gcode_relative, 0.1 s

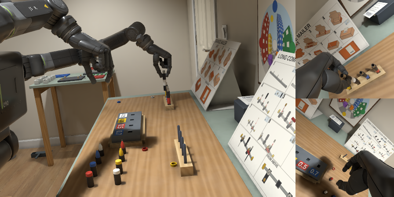R 434 -149 232, 0 0 -100, 100 0 0, 13, tips 15 27 125, 15 66 125, 6 44 74, -10 40 66, -21 39 60. L 635 307 150, 0 0 -100, -100 0 0, 1, tips 15 -35 124, 16 -59 125, 6 -44 68, -10 -40 60, -21 -40 55. Base. Camera 581 -996 371, -2 97 -24, 100 0 -10

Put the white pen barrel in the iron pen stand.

T1 G91 G1 X0.0 Y0.0 Z0.0 A0.0 B0.0 C0.0 S12.6
T2 G91 G1 X-11.8 Y-18.7 Z1.7 A0.0 B0.0 C0.0 S0.0
T2 M100 (middle) 0.0 0.0 -1.0
T2 M100 (ring) 0.1 0.1 -1.0
